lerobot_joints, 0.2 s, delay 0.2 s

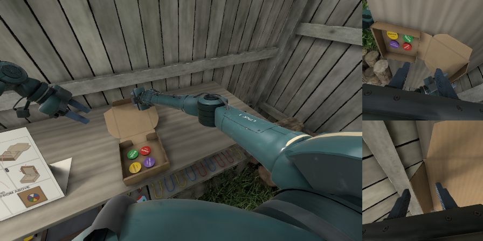R joints 73 5 -90 37 44 -17 -39, 776 -36 987, 83 31 -46, -48 -2 -88, 55. L joints 86 33 -81 61 109 -79 -64, 603 159 1073, 4 -50 -87, 100 1 4, 55. Torso joints 474. Base. Camera 105 -33 1406, 67 -29 -69, -39 -92 0
{"right_j1.pos": 73.4, "right_j2.pos": 5.5, "right_j3.pos": -90.1, "right_j4.pos": 36.7, "right_j5.pos": 43.6, "right_j6.pos": -17.4, "right_j7.pos": -39.5, "right_grip.pos": 50, "left_j1.pos": 85.8, "left_j2.pos": 33.3, "left_j3.pos": -80.5, "left_j4.pos": 61.1, "left_j5.pos": 109.2, "left_j6.pos": -78.8, "left_j7.pos": -64.4, "left_grip.pos": 50, "t1.pos": 473.5, "forward.pos": 0.0, "left.pos": 0.0, "turn_left.pos": 0.0}

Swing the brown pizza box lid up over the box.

{"right_j1.pos": 73.2, "right_j2.pos": 5.3, "right_j3.pos": -89.5, "right_j4.pos": 36.7, "right_j5.pos": 42.0, "right_j6.pos": -17.8, "right_j7.pos": -38.2, "right_grip.pos": 1, "left_j1.pos": 85.8, "left_j2.pos": 33.3, "left_j3.pos": -80.5, "left_j4.pos": 61.0, "left_j5.pos": 109.2, "left_j6.pos": -78.8, "left_j7.pos": -64.5, "left_grip.pos": 50, "t1.pos": 473.5, "forward.pos": 0.1, "left.pos": 0.0, "turn_left.pos": 0.0}
